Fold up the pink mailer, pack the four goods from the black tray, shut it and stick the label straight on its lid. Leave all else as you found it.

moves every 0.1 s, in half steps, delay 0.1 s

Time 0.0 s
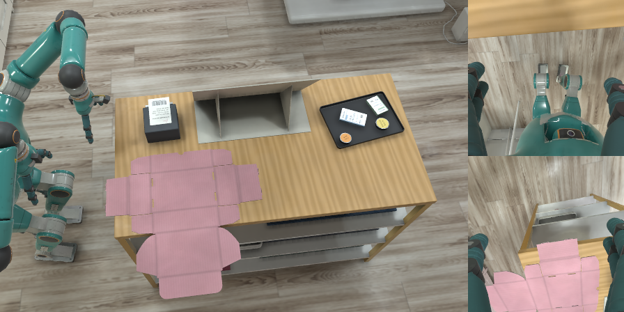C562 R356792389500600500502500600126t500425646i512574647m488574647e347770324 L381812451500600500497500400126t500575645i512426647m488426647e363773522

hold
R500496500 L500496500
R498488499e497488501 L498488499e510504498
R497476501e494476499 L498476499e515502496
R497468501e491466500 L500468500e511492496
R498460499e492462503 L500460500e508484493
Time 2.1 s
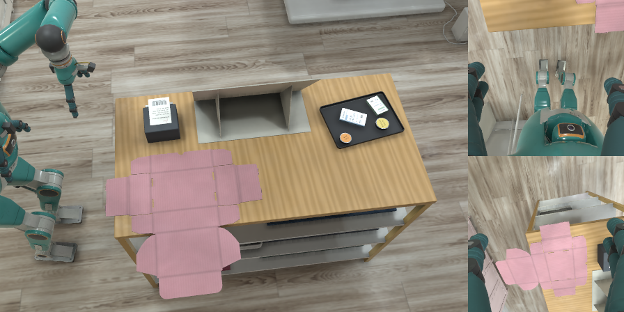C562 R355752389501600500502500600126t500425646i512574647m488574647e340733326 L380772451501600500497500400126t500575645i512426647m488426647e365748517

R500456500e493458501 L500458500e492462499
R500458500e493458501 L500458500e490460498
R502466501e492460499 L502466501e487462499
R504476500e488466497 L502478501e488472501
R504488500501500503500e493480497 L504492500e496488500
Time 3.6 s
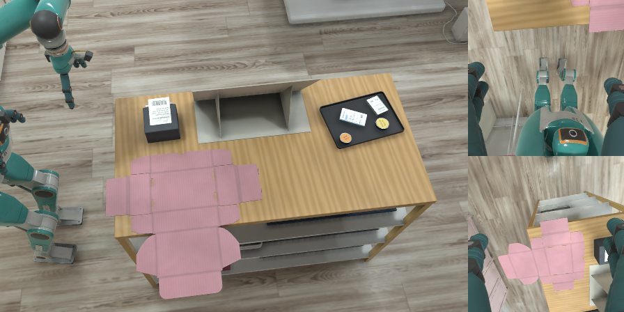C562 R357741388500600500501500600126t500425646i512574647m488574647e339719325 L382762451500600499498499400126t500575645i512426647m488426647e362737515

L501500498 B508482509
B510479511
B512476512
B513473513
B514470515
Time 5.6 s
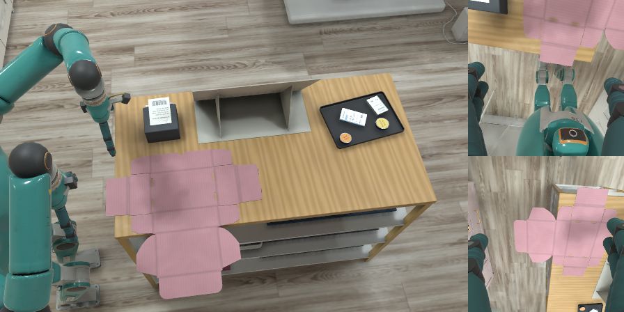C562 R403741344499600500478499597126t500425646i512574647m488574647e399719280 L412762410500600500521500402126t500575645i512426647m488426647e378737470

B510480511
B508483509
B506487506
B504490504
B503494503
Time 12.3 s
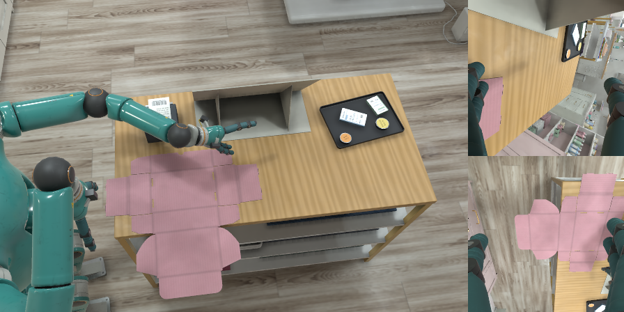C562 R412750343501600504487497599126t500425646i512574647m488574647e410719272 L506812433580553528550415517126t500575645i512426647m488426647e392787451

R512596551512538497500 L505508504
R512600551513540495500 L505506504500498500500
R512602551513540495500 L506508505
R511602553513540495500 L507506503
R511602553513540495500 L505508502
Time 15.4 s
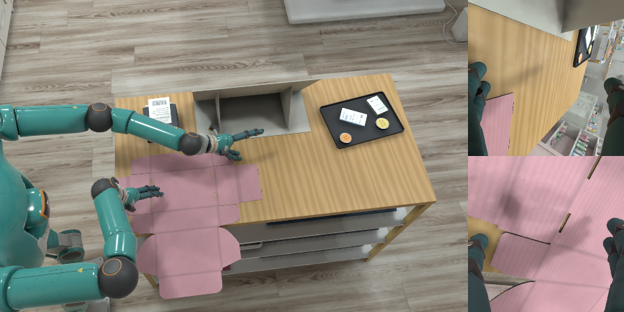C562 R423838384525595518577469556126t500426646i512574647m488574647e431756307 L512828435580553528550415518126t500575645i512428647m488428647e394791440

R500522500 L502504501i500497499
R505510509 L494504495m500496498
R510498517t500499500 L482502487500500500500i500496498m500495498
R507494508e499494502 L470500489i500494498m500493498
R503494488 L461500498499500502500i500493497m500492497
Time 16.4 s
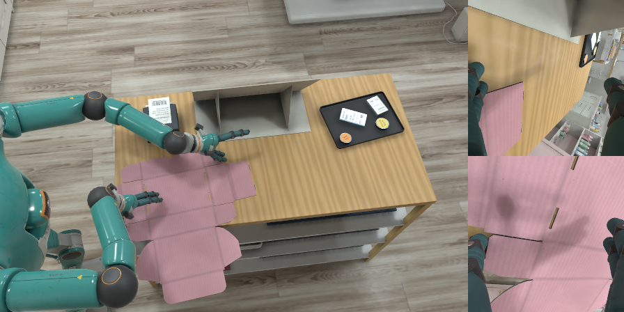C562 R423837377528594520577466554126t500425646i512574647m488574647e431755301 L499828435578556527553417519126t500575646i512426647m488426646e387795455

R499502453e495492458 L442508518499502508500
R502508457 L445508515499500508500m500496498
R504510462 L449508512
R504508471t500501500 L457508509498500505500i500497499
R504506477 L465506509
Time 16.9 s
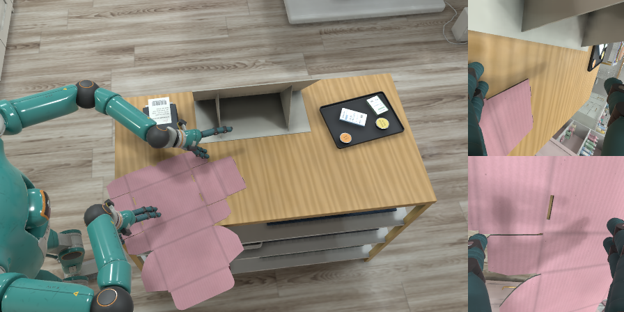C562 R422838365528594520577466554126t500424645i512574647m488574647e430754289 L484828439576560526557420520126t500575645i512426646m488426646e378796467

R501504487501502498500 L478506505500500504500
hold
hold
Rt500502501
hold
Lm500495499
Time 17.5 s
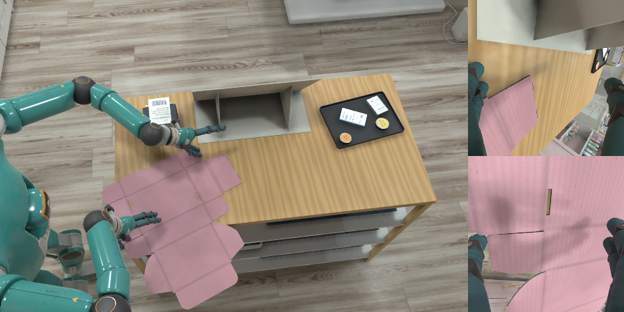C562 R422839362528594520577465554126t500424645i512574647m488574647e430755286 L479829440574562525559422520126t500575645i512425646m488426646e375796470

Li500498499
B499500500
B498500500
L498506499 B496501500
R500500500 Lm500494497 B495501500
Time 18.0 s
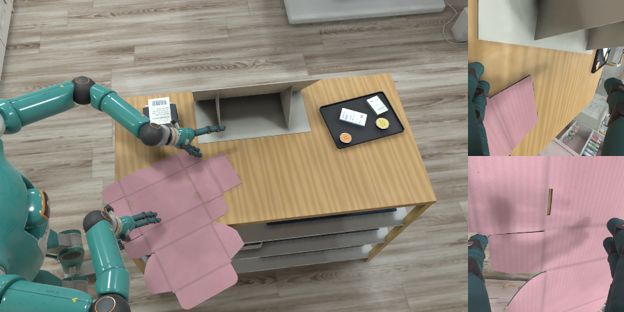C562 R422839362528594520577465554126t500425646i512574647m488574647e429755286 L479829440574562525559422520126t500575645i512425646m488427648e375796470

Li500498499 B494501500
Lm500493496 B493501500
B492501500
B492501500
Lm500492496 B491502500
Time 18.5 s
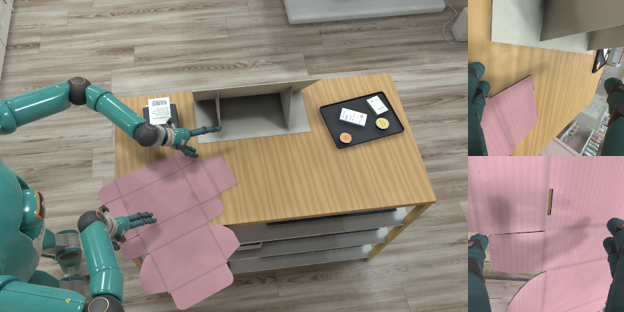C562 R418839362528594520577465554126t500425646i512574647m488574647e426754285 L475829439574562525559422520126t500575645i512426646m488427647e372796469

B491502500
B490501500
B490501500
B489502500
B489502500
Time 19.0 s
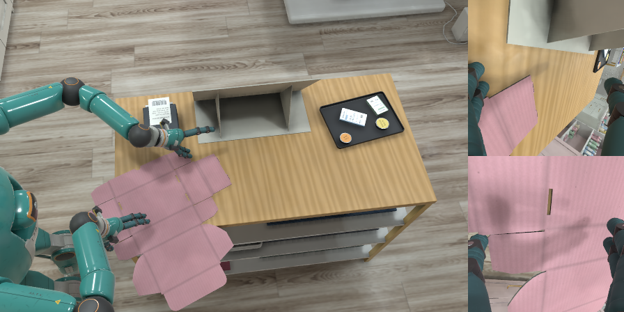C562 R413839361528594520577465554126t500425646i512574647m488574647e420754285 L470829439574562526559421520126t500575645i512426646m488427646e366796469

Lm500492497 B490502500
B491501500
Lm500492497 B491501500
Li500499500 B491501500
Rt500501500 B492502500
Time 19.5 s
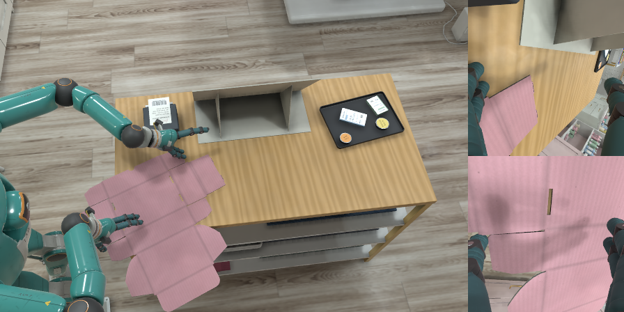C562 R408839360528594520577465554126t500425646i512574647m488574647e415754284 L464829438574562526559421520126t500575645i512425646m488427647e361796468

Rt500501500 Lm500491496 B492502500
Rt500501500 B493501500
B495500500
B496500500
B497501499
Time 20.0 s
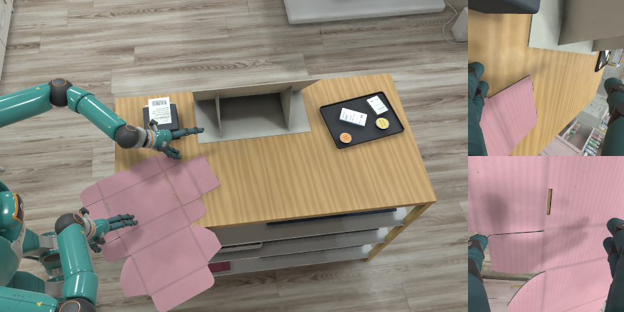C562 R404839360529594520577465554126t500425645i512574647m488574647e411755284 L460829438574562526559421520126t500575645i512425647m488426647e357796468

hold
Rt500500501
Li500500499 B499500501
B497500501
Li500500499 B496500500
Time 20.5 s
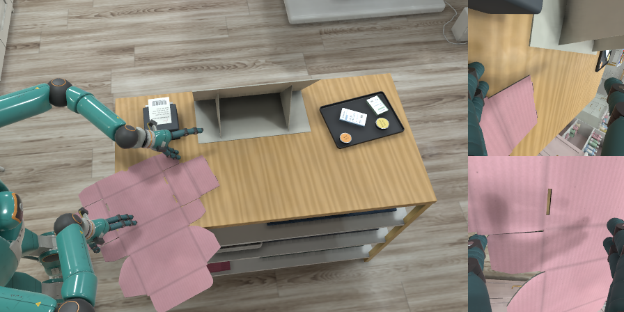C562 R403839360528594520577465554126t500424646i512574647m488574647e410754284 L460829438574562525559422520126t500575645i512426646m488426647e356796468

Li500500501 B495501499
Rt500501500 Li500500501 B493501500
Rt500502500 B492501500
B492501500
Lm500490496 B491502500
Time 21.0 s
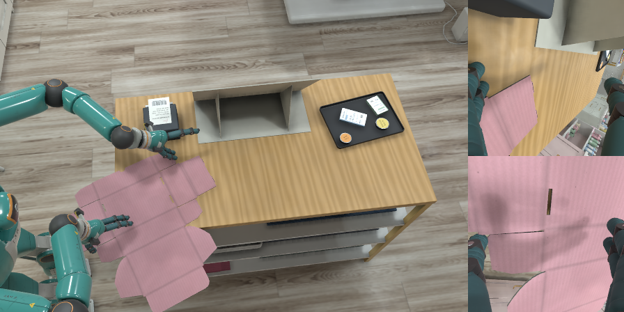C562 R399839359528594520577465554126t500425646i512574647m488574647e407754283 L456829437574562525559422520126t500575645i512426647m488427647e353796467

Rt500501500 B490502500
B490502500
Lm500490495 B490501500
B490501500
B490501500
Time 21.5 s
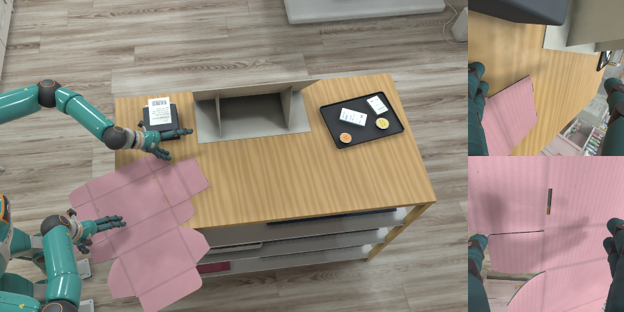C562 R394839359529594520577465554126t500425645i512574647m488574647e402755283 L451829436574562525559421520126t500575645i512426647m488426647e348796467

Lm500490495 B491502500
B492502500
B493501500
B495500500
Lm500490495 B496500500
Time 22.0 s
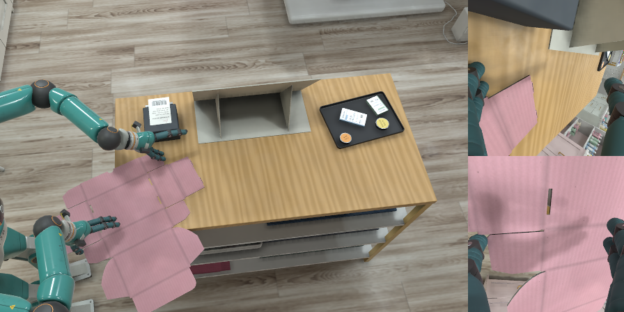C562 R389839358529594520577465554126t500425645i512574647m488574647e397755282 L446829436574562525559421520126t500575645i512426647m488426647e343796466

hold
Rt500502501 B499501500
hold
hold
hold
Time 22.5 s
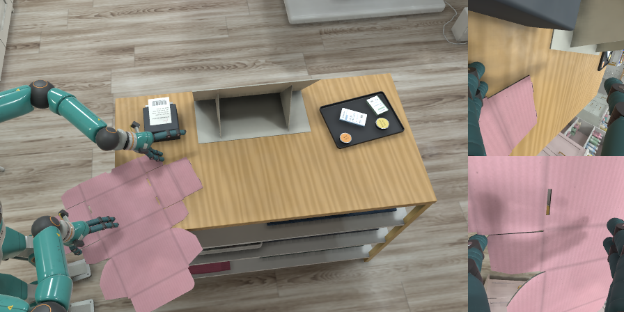C562 R389839358528594520577465554126t500424645i512574647m488574647e396755282 L446829436574562525559422520126t500575645i512426647m488426646e342796466

R513500490 L489504506499502502500
R527500479t500502502 L476508514498502504500m500491496
R532500473 L464508517499502506500
R535500472501502498500t500503502 L458508516499502508500
R538500469 L452510514499502508500
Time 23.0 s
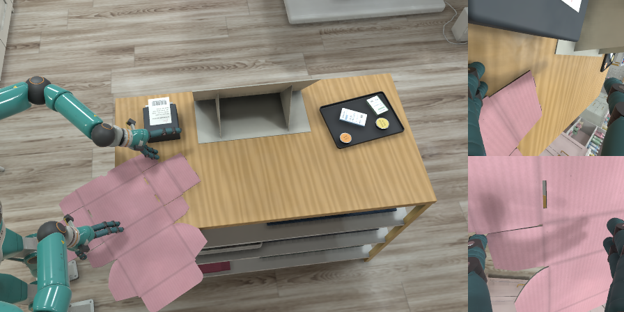C562 R394839354529594520577465553126t500424646i512574647m488574647e394754277 L440829439573564524561423520126t500575645i512426647m488425646e339795469

R540498463502502496500 L448508508499500508500m500491497
R542498460502504496500 L443508501498500510500
R543498458502504496500t500503501 L439510495498502510500
R543498458503504497500t500503500e477490459 L435510488498502510500
R544498461504506495500 L432510485498502510500m500491496
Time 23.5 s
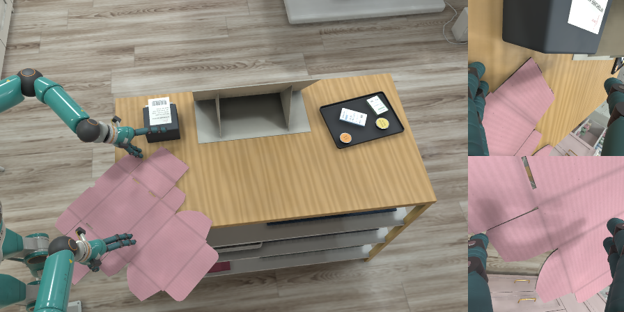C562 R405838343532593521577462551126t500426646i512574647m488574647e389753265 L426830439569569522566428521126t500575645i512426647m488426647e331794476

R550496467503506493500 L430510484498502510500m500491495
R551498475503508493500 L430510486496500509500
R559496485504510491500 L427510487497500512500
R565494492507510490500t500500499 L428510485497502512500
R568494500508512488500t500500499 L429516483497502512500
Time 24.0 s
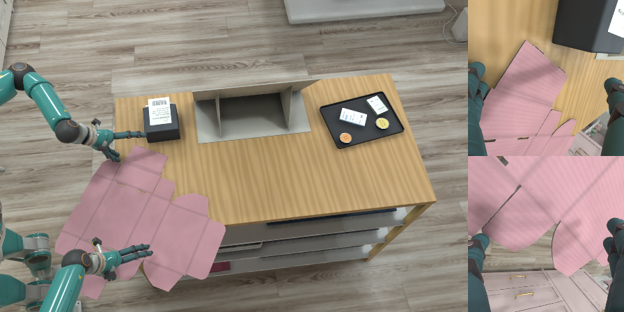C562 R420837336539589522578455544126t500427646i512574647m488574647e385752257 L407831436563576519572435522126t500575645i512426647m488425646e323792482

R568492504507514485500t500499500e509506510 L432520481497502512500
R564492513507514485500e513506519 L443514481498502510500m500501500
R559492520507514485500e515510524 L451506482498500510500m500506503
R552492526507514485500e517514530 L462504487499500508500m500507503
R546496529506514487500e519518531 L472504494497502507500
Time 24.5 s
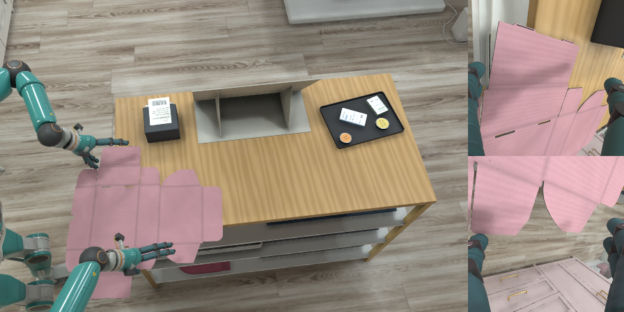C562 R438835339553582521576443531126t500425645i512574647m488574647e387754261 L392834431556582516578442522126t500575645i512426647m488422645e318792484

R539498531503512488500t500499500e519518535 L480504500497502507500
R536494532503510488500e518514534 L488502501
R532494532503508488500e515510535 L492500503498500504500m500501501
R526500529504508491500 L494504504
R525496527t500501500 L496498505
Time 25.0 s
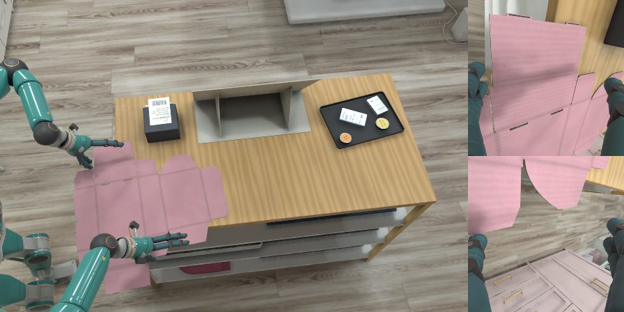C562 R448834347563576518572435521126t500424645i512574647m488574647e392758270 L387835431552584514581446523126t500575645i512426647m488425646e316791486

R521502522 L492504503501500503500
R513500515
R504500506 L500500500500500500500
hold
hold
R503490499513516519500t500505500i500496500m500496500 L502476495488486501500t500496500i500504500m500505500
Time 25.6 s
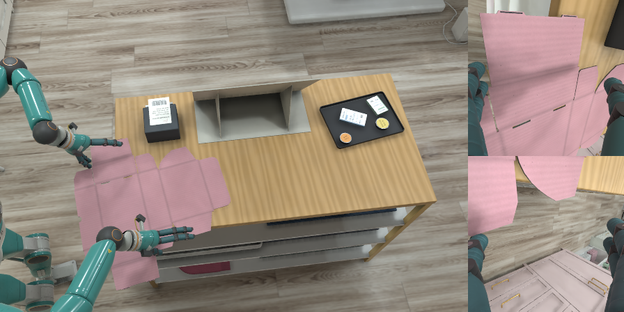C562 R452833351564575518572433520126t500425645i512574647m488574647e394760275 L386835431551585514582447523126t500575646i512426647m488426647e315791486

R505480498529532539500t500512500i500488500m500488500 L503454488475472502500t500488500i500512500m500512500
R505472502537536545500t500511500 L501450468467462501500m500501501
R504474500536536547500t500509499i500489499m500489499 L496464450462454503500t500490500i500510499m500496500
R507476499536536547500t500507500i500489500m500489500 L492482431459450504500t500493499i500510499
R507476499536536547500t500505500i500489500m500489500 L488496418459450504500t500494500i500510500
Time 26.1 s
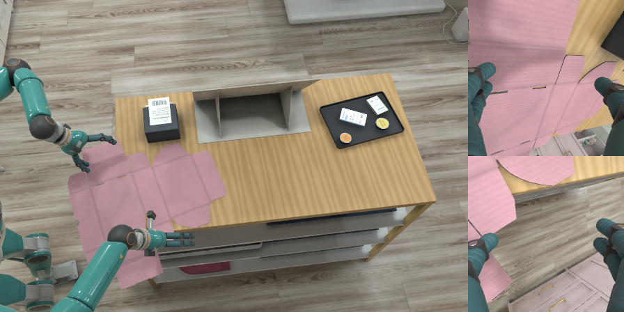C562 R452829351544587524590458486106t500438646i512561647m488561647e393758274 L386826425547588507572457555113t500563646i512439647m488428647e320791484

R505478498536536547500t500505500i500488500m500488500 L486504413459450504500t500494500i500511500
R506480496536536547500t500506500i500489500m500489500 L486506413460450502500t500494500i500512500e540540454
R510486491534536546500t500507500i500488500m500488500 L484510409460452502500t500495500i500511500e537536455
R514492489534536546500t500508500i500495500m500495500 L482516409460454502500t500496500i500511500e535530456
R516500488536536547500t500509500i500495500m500495500 L478532418466462502500t500496500i500505500e521538457
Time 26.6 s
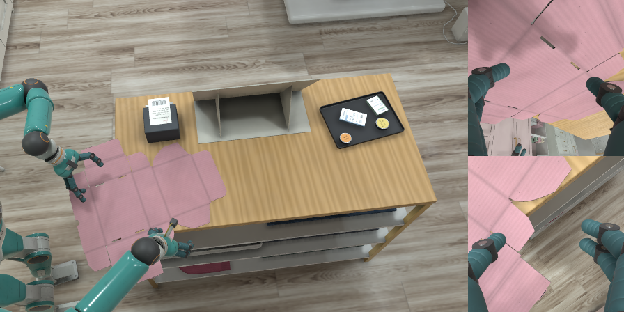C562 R454823351516588544585510449081t500447646i512545647m488545647e393762272 L382827401544590493538489592096t500554646i512455647m488426647e332803471

R519502487536536547500t500509500i500496500m500496500 L475546428478474501500t500495500i500504500
R516508489534538546500t500509500 L475550443487484501500t500495500i500502500
R512514497535538544500t500502500i500495500m500495500 L479544460493492501500t500495500
R506522505537536545500t500502500i500499500m500499500e498544504 L487542481t500495500
R502530514536536547500t500505499i500496499m500496499e494550504 L495542496t500496500
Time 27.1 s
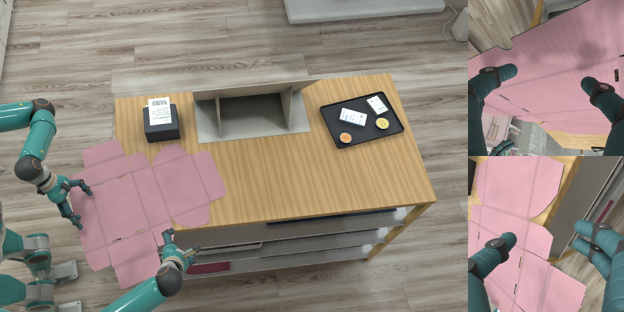C562 R458823349500572569549560437063t500458646i512538647m488538647e393773272 L376838383545588486516508598087t500548646i512461647m488426647e335814460

R500532520534536546500t500512498i500492499m500492499e489566500 L499534502498500499500t500496500
R499532517532534541500t500502500i500501500m500501500e485576495 L500524500t500496500
R499520508522522525500e486550496 L500516500
Re494516499 L500510500t500497500
hold
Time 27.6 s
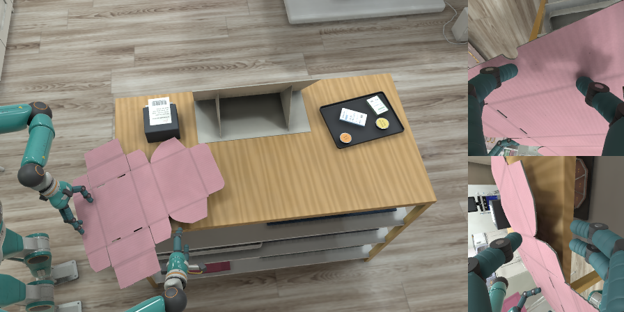C562 R458830353500549587504587451055t500463645i512536646m488536646e391788272 L375846383545588485516508598081t500542646i512461647m488426647e331818460

Lt500498500
Lt500504500i500505499m500505501
Lt500495499i500511498m500512503
Lt500485498i500518497m500520505
Lt500481497i500516497m500520504
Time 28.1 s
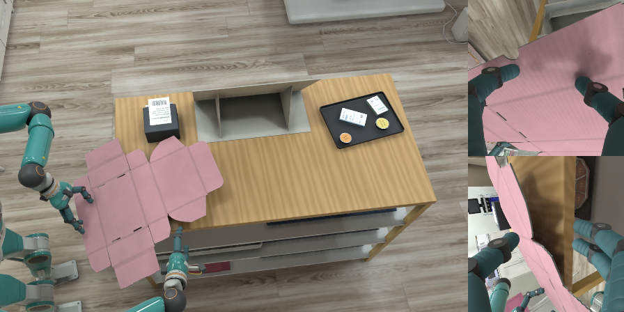C562 R458830353501548587503587452059t500461646i512538647m488538647e391788272 L375846383545588485516508598076t500541645i512466646m488431648e330818461

Lt500479495m500521500
R500502500 Lt500485496i500504499m500518497
R499512502 Lt500517503i500482503m500509496
R498522510 Lt500526504m500506496
R491520535 L500502500t500529504
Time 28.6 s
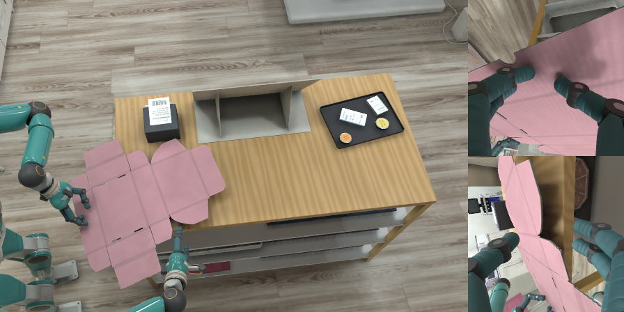C562 R458831353501549587504587452059t500461646i512538647m488538647e390789272 L375846383545588485516508598034t500519642i512478644m488460649e330818461

R485512563 Lt500519501m500502499
R488504585 Lt500511500
R495500594 Lt500505500
R500500583 Lt500501500
R501502562 L500496500t500497500
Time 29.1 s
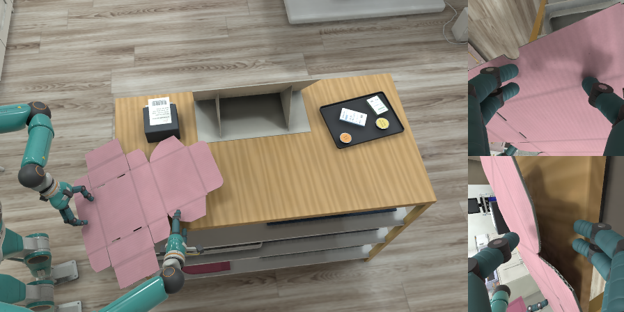C562 R456834370500548588504587452059t500461646i512538647m488538647e393791282 L375847383545588485516508598071t500550645i512462646m488462647e330818460

R501500533 L501476498t500495500
L506456501t500494500
L527454508t500493500
L554462517t500494500
L577476524t500495500
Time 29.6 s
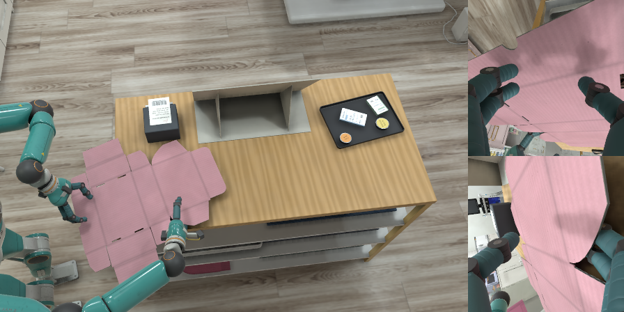C562 R456834379501549587503587451059t500461646i512538647m488538647e394792288 L377839383545588485516508598065t500544646i512462646m488462647e334814460

L592488530
L594496531
L586502528
L559516520
L530532511
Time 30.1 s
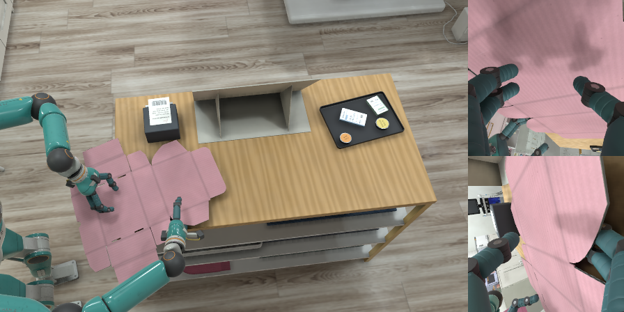C562 R456834379501549587503587451059t500461646i512538647m488538647e394792288 L400836391544588485516509598060t500539646i512462646m488462647e339807461

L512536503
L502530501
L500522500
L498518499
Rm500497500
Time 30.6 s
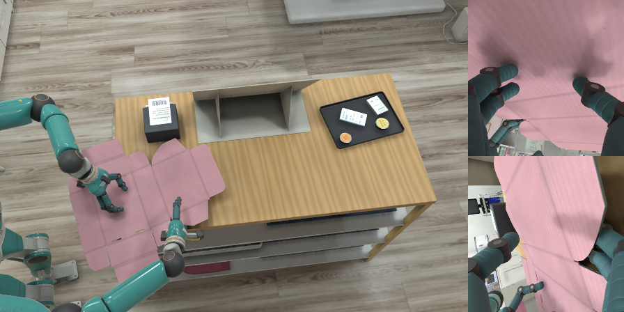C562 R456834379501549587504587451061t500461646i512538647m488540647e394792288 L405841392546588486516508598060t500539645i512462646m488462647e338809461

Rm500496500
R501498503500498500500 Lt500501501
R499498517500490500500m500495499
R491498531500482500500 Li500500501
R469492526500472489500m500495499
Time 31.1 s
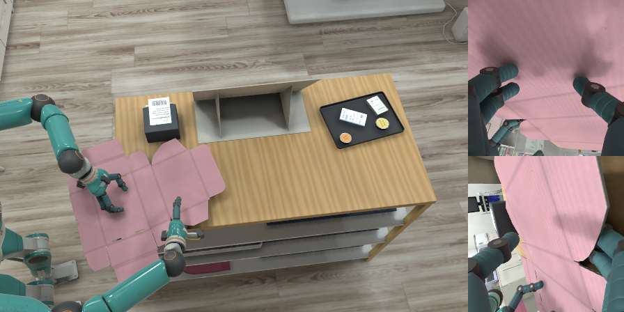C562 R456834380498548587505587452061t500461646i512539647m488540647e394792291 L405841392546588486516508598060t500539645i512462646m488462647e338809461

R450484508502466477500i500499500m500495500e504490477
R452474494512464468500m500495500
R461470489522464461500i500498500
R462470487525466459500
R456472485525466454500i500497500m500494499 Li500499500
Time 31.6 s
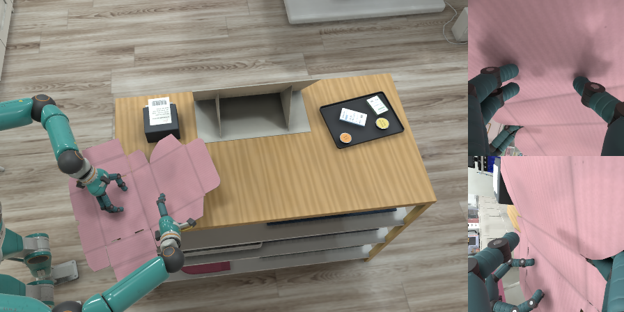C562 R445829381484544588539585465061t500461646i512540646m488540647e394792288 L405841392546588486516507598060t500539645i512462647m488462647e338809461

R451480482524462447500i500496500
R447488481522460442500m500493499
R447500481521458437500m500492499
R449510482523456434500i500495501e485520476
R458522481522456431500m500492499 Lt500501502
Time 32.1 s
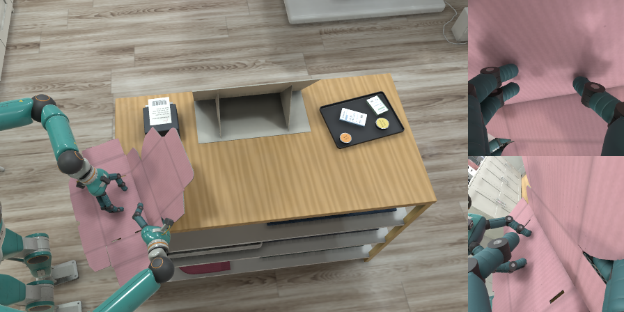C562 R433825375475537590583556500061t500461646i512540646m488540647e389798277 L405841392546588487516507599060t500539645i512462647m488462647e338809461

R465532484520456430500
R474540489515458432500i500495500
R484542493507462435500
R490546493498466440500m500498500
R494544493492472448500m500502501
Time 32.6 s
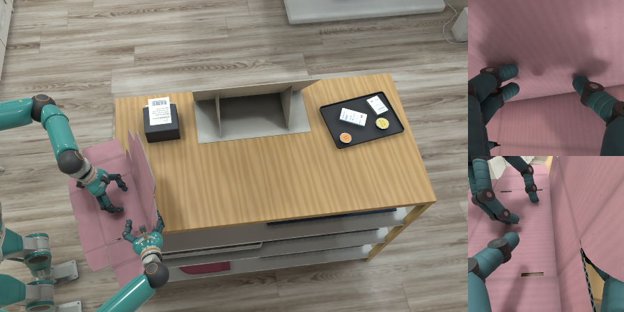C562 R425833370467542585592494538057t500461646i512538647m488533646e386803275 L405841392546588486516507599060t500539646i512462647m488462647e338809461

R496530494494484469500i500495499m500505501 Lt500502500
hold
hold
R500506500m500502500
Ri500493499
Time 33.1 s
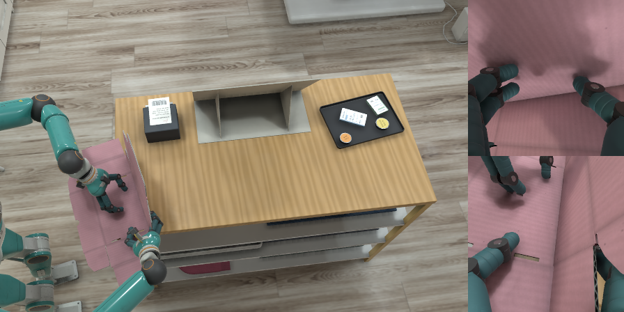C562 R424839369469552579583474550060t500461646i512540647m488537647e386803275 L405841392546588486516507598060t500539646i512462646m488462647e338809461

R493506497e500494491
R487506494i500493499
R489506495i500492499 Li500499501
R495506498498498499500
Ri500490500
